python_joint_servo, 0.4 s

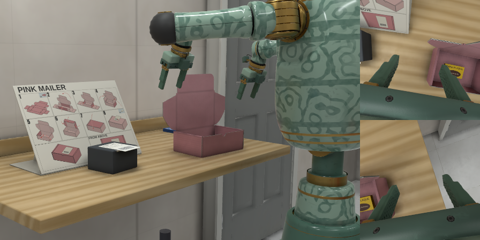R joints 85 52 -94 113 85 -88 96, 498 -236 194, 37 -3 -93, -7 -100 0, 78. L joints 86 51 -83 115 96 -98 91, 499 217 261, 38 -3 -93, -6 -100 0, 73. Torso joints 391. Base. Camera -669 1373 386, 69 -71 -15, -72 -70 1
right.servo_j([1.490, 0.900, -1.643, 1.969, 1.488, -1.533, 1.677])
right.gripper.move(0.078)
left.servo_j([1.501, 0.894, -1.441, 2.010, 1.675, -1.711, 1.591])
left.gripper.move(0.073)
torso.move(0.391)
base.move(0.000, 0.000, 0.000)

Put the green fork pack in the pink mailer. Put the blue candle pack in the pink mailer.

right.servo_j([1.489, 0.900, -1.642, 1.965, 1.488, -1.530, 1.673])
left.servo_j([1.501, 0.891, -1.442, 2.005, 1.676, -1.711, 1.588])
base.move(0.011, -0.002, 0.000)
